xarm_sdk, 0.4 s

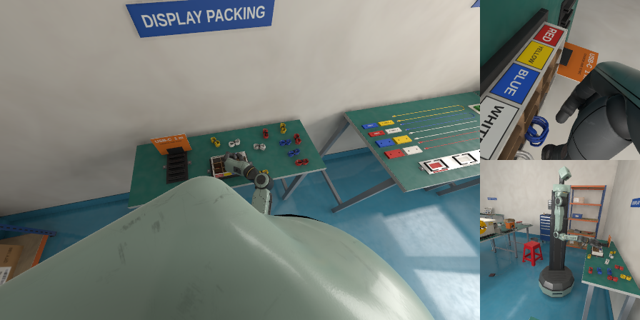R 303 466 870, 46 81 -36, -86 50 2, 20, tips 20 29 149, 20 84 150, 8 52 86, -13 49 79. Base. Head 56 59. Camera 68 56 1597, 29 43 -85, 83 -56 0
arm.set_servo_cartesian([303.3, 466.5, 869.7, 176.6, 69.1, -123.4])
arm.set_gripper_position(148)
arm.move_thumb(19.6, 28.9, 148.5)
arm.move_index(20.0, 83.7, 150.1)
arm.move_middle(8.2, 52.3, 86.2)
arm.move_ring(-13.3, 48.6, 79.2)
base.move(0.0, 0.0, 0.0)
head.move(55.7, 58.7)

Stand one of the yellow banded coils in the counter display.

arm.set_servo_cartesian([318.9, 466.9, 894.3, 164.7, 54.3, -143.4])
arm.set_gripper_position(166)
arm.move_thumb(19.6, 25.9, 148.5)
arm.move_index(20.1, 86.7, 150.1)
arm.move_middle(8.2, 52.3, 89.2)
arm.move_ring(-13.3, 48.8, 79.6)
base.move(-0.1, 0.0, 0.0)
head.move(55.6, 58.7)
